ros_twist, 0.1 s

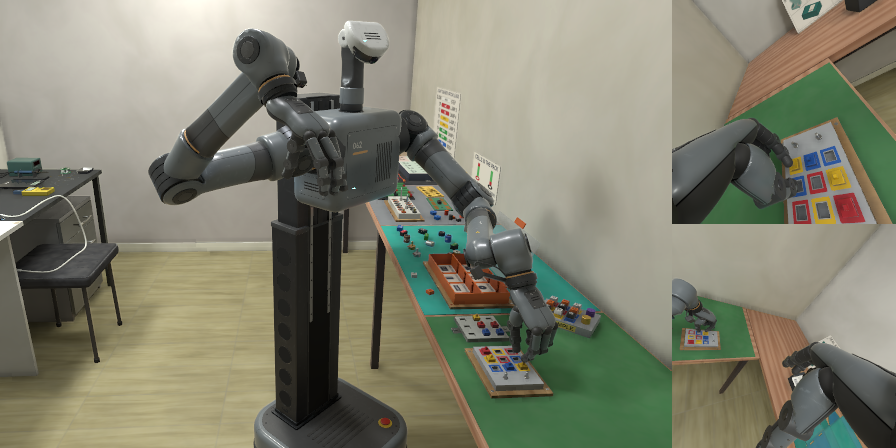R 350 -459 435, 0 0 -100, 100 0 0, 96, tips 17 -13 122, 29 106 123, 6 107 125, -18 107 121. L 627 -102 49, -6 5 -100, -92 40 8, 7, tips 17 -28 124, 25 -59 123, 6 -44 75, -13 -40 66. Base. Camera 917 -1036 644, -62 71 -34, 74 67 2

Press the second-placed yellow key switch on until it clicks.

right_twist: {linear: {x: 0.000, y: 0.000, z: 0.000}, angular: {x: 0.00, y: 0.00, z: 0.00}}
right_gripper: {position: 0.096}
right_thumb: {thumb_x: 0.000, thumb_y: 0.000, thumb_z: 0.000}
right_index: {index_x: 0.000, index_y: 0.000, index_z: 0.000}
right_middle: {middle_x: 0.000, middle_y: 0.000, middle_z: 0.000}
right_ring: {ring_x: 0.000, ring_y: 0.000, ring_z: 0.000}
left_twist: {linear: {x: 0.000, y: 0.000, z: 0.000}, angular: {x: 0.00, y: 0.00, z: 0.00}}
left_gripper: {position: 0.010}
left_thumb: {thumb_x: 0.000, thumb_y: 0.000, thumb_z: 0.000}
left_index: {index_x: 0.000, index_y: 0.000, index_z: 0.000}
left_middle: {middle_x: 0.000, middle_y: 0.000, middle_z: 0.000}
left_ring: {ring_x: 0.000, ring_y: 0.000, ring_z: 0.000}
cmd_vel: {linear: {x: 0.000, y: 0.000}, angular: {z: 0.00}}
